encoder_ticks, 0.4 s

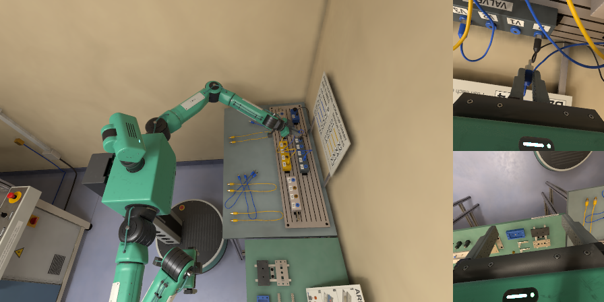R joints 98 91 -62 139 118 -112 54, 298 -386 372, 0 0 -100, 0 100 0, 110. L joints 82 50 -100 81 41 -34 61, 821 375 149, 80 -1 -60, 1 100 -1, 13. Torso joints 710. Base. Camera 527 -484 1298, -10 55 -83, 99 0 -12
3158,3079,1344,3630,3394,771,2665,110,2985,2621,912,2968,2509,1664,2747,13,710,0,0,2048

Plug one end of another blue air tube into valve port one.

3160,3079,1345,3630,3397,769,2665,110,2931,2546,936,2892,2453,1677,2788,0,709,0,0,2048
